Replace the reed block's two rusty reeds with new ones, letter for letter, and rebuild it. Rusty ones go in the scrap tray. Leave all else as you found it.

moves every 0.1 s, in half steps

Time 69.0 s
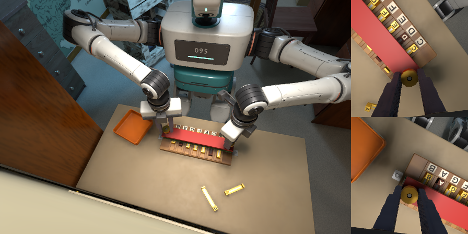C558 R480657333500600500599500515030e423573379 L540657317500600500566500575030e614594331

R500498500500398500500 L500498500500400500500
R500498500500398500500 L500498500500400500500
R500498500500400500500 L500498500500398500500
R500498500500400500500e491518495 L500498500500398500500e499480504
R500498500500398500500 L500498500500398500500
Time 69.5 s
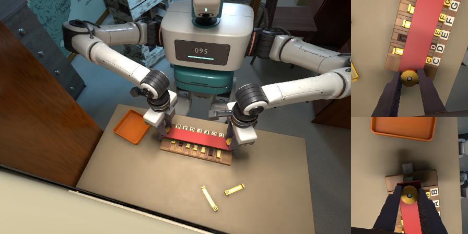C558 R480656333500600499544501590030e420580377 L540657317500600500476500597030e614590332

R500496500500398500500 L500498500500398500500
R500496500500398500500 L500498500500400500500
R500496500500398500500e495516495 L500496500500400500500e497482507
R500496500500398500500 L500496500500398500500
R500496500500400500500 L500496500500398500500
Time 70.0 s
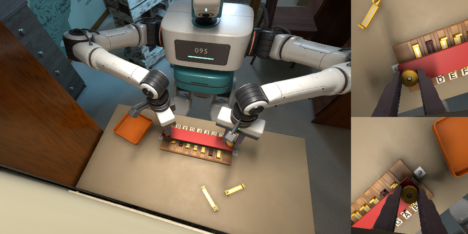C558 R480656333500600500451500587030e418586376 L540657317500600500407500536030e613586334

R500496500500400500500 L500496500500398500500
R500496500500398500500e499512496 L500496500500398500500e495478507
R500496500500398500500 L500496500500398500500
R500496500500398500500 L500496500500400500500
R500496500500398500500 L500496500500400500500
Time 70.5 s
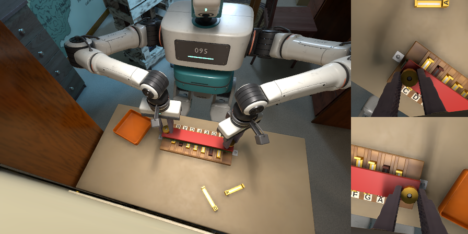C558 R480656333500600500400500509030e417591374 L540656317500600500417500444030e612582336

R500496500500400500500e499510496 L500496500500398500500e494476511
R500496500500400500500 L500496500500398500500
R500494500500398500500 L500496500500398500500
R500494500500420500500 L500496500500422500500
R500494500500462500500 L500496500500462500500
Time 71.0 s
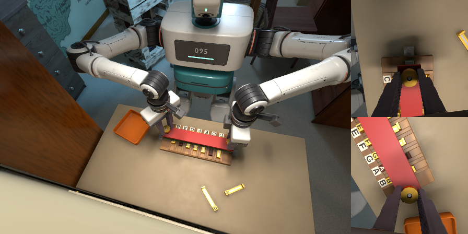C558 R480656333500600500426500433030e417595373 L540656317500600500486500401030e611576338

hold
hold
R500496500500500500511 L500496500500502500511
hold
L500496500500500500500
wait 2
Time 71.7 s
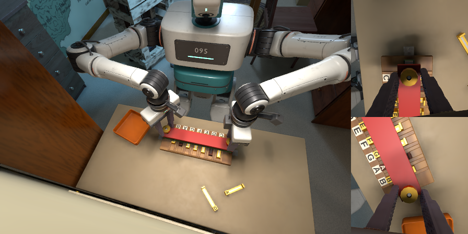C558 R480656333500600500427500432041e417595373 L540656317500600500487500401041e611576338

hold
R500500502500508500500 L502500500500508500500
R500500502500546500500 L502500500500546500500
R500500500500588500500e503482504 L500500502502588500500
R500502500502606500500 L500502500502606500500
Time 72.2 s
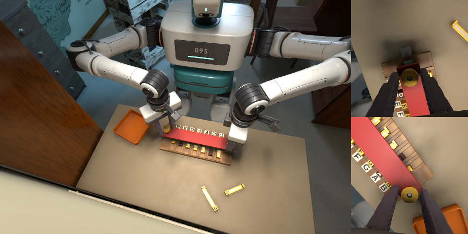C558 R480656333500600500408500461041e417593373 L540656317500600500454500411041e611578337

R500500500500608500500 L500502500500608500500e503516493
R500500500500610500500e505480505 L500500500500608500500
R500500500500610500500 L500498500500610500500
R500500500500608500500 L500500498500610500500
R500500500500608500500e501480508 L500502500500608500500
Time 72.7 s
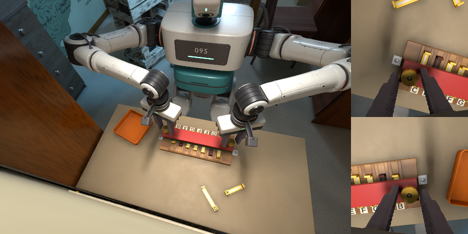C558 R480656333500600500419500559041e418588375 L540656317501600500400501494041e612584335

R500500500500610500500 L500500500500608502500
R500500500500610500500 L500500500500610502500e506512497
R500500500500608500500 L500500500500610500500
R500500500500608500500e505474509 L500500500500608500500
R500500500500610500500 L500502500500608500500
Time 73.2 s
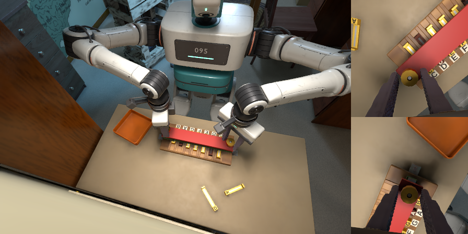C558 R480656333500600500510500599041e419582376 L540656317500600500444500583041e613588333

R500500500500610500500 L500500500500610500500
R500500500498608500500 L500500500500610500500
R500500500500608500500e512472510 L500500500500608500500e502512498
R500500500500610500500 L500500500500608500500
R500500500500610500500 L500500500500610500500
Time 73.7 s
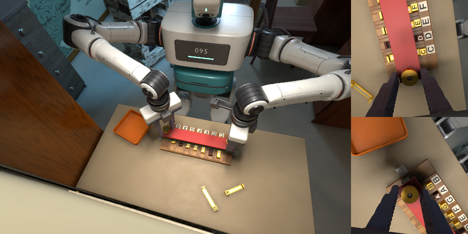C558 R480656333500600500586500551041e422576379 L540656317500600500533500594041e614592332

R500500500500608500500 L500502500500610500500e499512496
R500500500500608500500 L500500500500608500500
R500498500498610500500e520468511 L500500500500608500500
R500500500500610500500 L500500500500610500500
R500500500500608500500 L500500500500610500500
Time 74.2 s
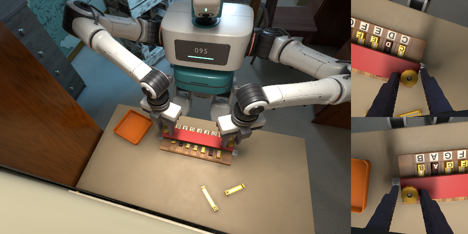C558 R480656333500600500582500442041e426568381 L540656317499600500600501508041e614596331

R500500500500608500500 L500500500500608500500e495508497
R500500502500608500500e530466514 L500500500500608498500
R500500502500610500500 L500500500500610500500
R500500500500610500500 L500502500500610500500
R500500500502600500500 L500502500500602500500e500508498
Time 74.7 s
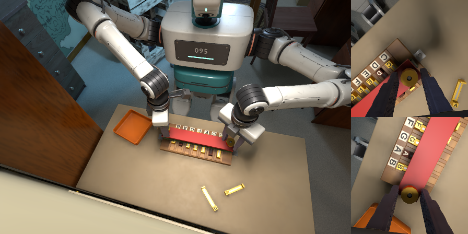C558 R480656333500600500492500400041e434559385 L540656317500600500558501418041e613600330

R500500500502562500500 L500500500500564500500
R500500500500522500500
hold
hold
R500500500500498500460 L500500500500500500460
hold
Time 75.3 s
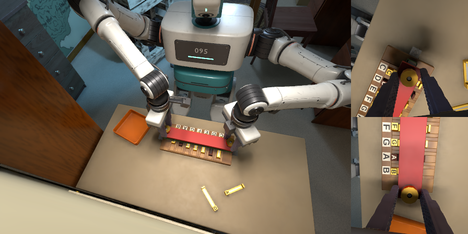C558 R480656333500600500465500406041e436558386 L540656317500600501533501405041e613600330

hold
hold
hold
hold
R500500500500492500500 L500500500498492500500
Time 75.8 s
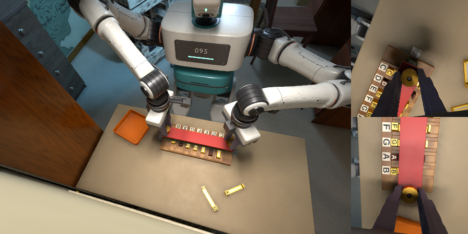C558 R480656333500600500466500406030e436558386 L540656317500600501533501406030e613600330

R500500500500454500500 L500500500498454500500
R500500500500414500500 L500500500500412498500
R500500500500396500500 L500498500500394498500
R500498500500392500500 L500498500500392498500e501482504
R500498500500390500500 L500498500500392498500
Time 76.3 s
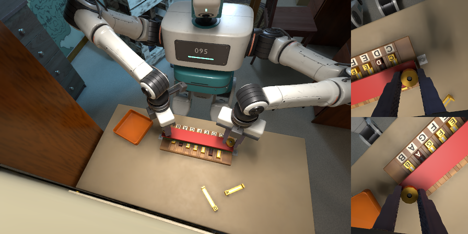C558 R480656333500600500548500412030e430564383 L540656317499600500593501463030e614598330

R500498500500390500500e478526489 L500498500500390498500
R500498500500392500500 L500498500500390498500
R500498500500392500500 L500498500500390500500
R500498500500390500500 L500498500500390500500e499482504
R500498500500390500500 L500498500500392500500
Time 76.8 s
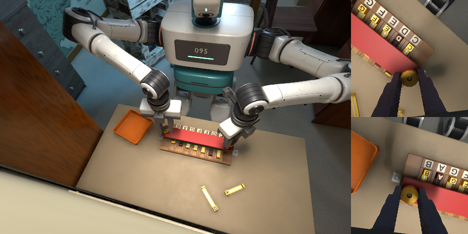C558 R480656333500600500600500497030e424572380 L540656317499600500579501562030e614594331

R500498500500392500500 L500498500500392500500
R500498500500392500500e487522494 L500498500500390500500
R500498500500390500500 L500498500502390500500
R500498500500390500500 L500498500500390500500e499480506
R500498500500390500500 L502498500500390500500
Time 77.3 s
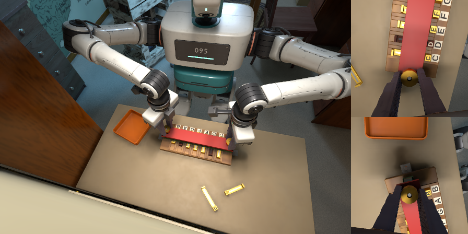C558 R480656333500600500553501585030e420579377 L540656317500600499487501599030e613590332

R500498500500392500500e491520495 L500498500500392500500
R500498500500392500500 L500496500500392500500
R500498500500390500500 L500496500500390500500
R500496500500390500500e495518495 L500496500500390500500e499480508
R500496500500392500500 L500496500500390500500
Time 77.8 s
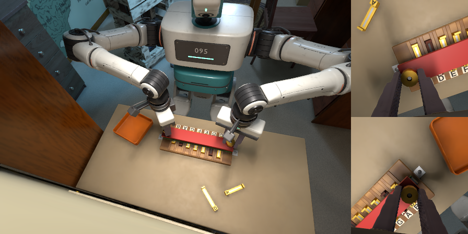C558 R480656333500600499464500593030e418585376 L540656317501600500412501548030e613586334

R500496500500392500500 L500496500500390500500
R500496500500390500500e497516494 L500496500500392500500e499480508
R500496500500390500500 L500496500500392500500
R500496500500390500500 L500496500500390500500
R500496500500390500500 L500496500500390500500
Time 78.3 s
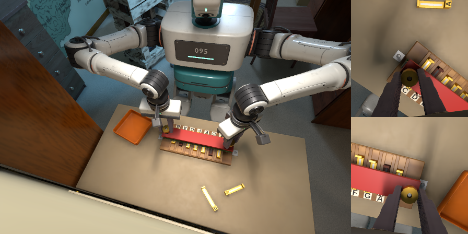C558 R480656333500600500400500506030e417591374 L540656317500600501420501440030e612582335

R500496500500392500500e501512496 L500496500498390500500e496474511
R500496500500392500500 L500496500498390500500
R500496500500398500500 L500496500498398500500
R500496500500436500500 L500496500498438500500
R500496500500478500500
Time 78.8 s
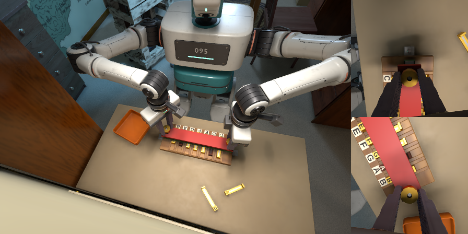C558 R480656333500600500426500432030e416595373 L540656317500600501487501401030e611577338

L500496500498496500500
hold
hold
R500496500500500500510 L500496500500502500510
hold
L500496500498500500500
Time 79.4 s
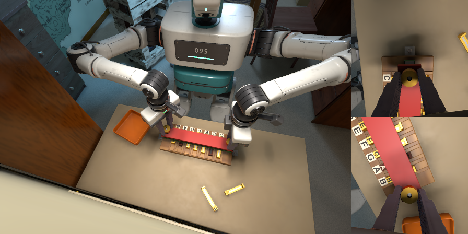C558 R480656333500600500426500432030e416595373 L540656317500600501487501401030e611577338

hold
hold
hold
R500502500502508500500 L502502500502508500500
R500500502500546500500e504488501 L502500500500546500500
